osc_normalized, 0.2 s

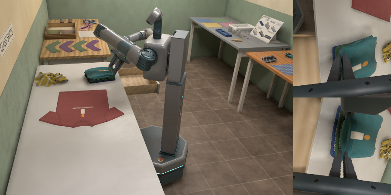R 506 -196 854, 41 37 -83, 65 51 55, 8. L 426 -96 854, 45 32 -84, 65 53 55, 7. Base. Camera -373 1907 1805, 21 -85 -49, -96 -27 4

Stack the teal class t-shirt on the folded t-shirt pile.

[-0.012, -0.019, -0.004, -0.015, 0.020, 0.001, 0.90, -0.021, -0.016, 0.001, -0.009, 0.027, 0.001, 0.93, 0.000, 0.000, 0.000]
